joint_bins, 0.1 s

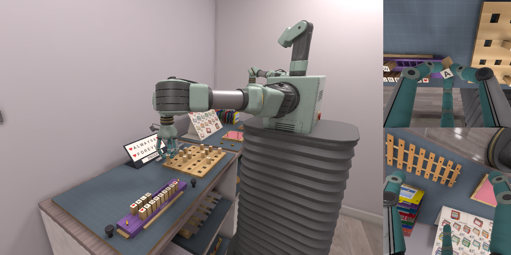R joints 113 64 -105 48 -130 124 30, 471 -642 279, 0 0 -100, 0 100 0, 142, tips 0 -82 147, 71 41 147, -71 41 147. L joints 105 66 -114 111 -118 95 -36, 433 377 144, 0 2 -100, 62 -78 -2, 16, tips 0 15 146, 16 -8 146, -14 -7 146. Torso joints 379. Base. Camera -131 872 492, 62 -73 -28, -77 -64 -2

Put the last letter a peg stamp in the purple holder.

128 128 128 128 128 128 128 255 128 128 128 128 128 128 128 128 128 133 141 124 125 124 133 93 2 128 128 128 128 128 128 128 128 128 128 128 128 128
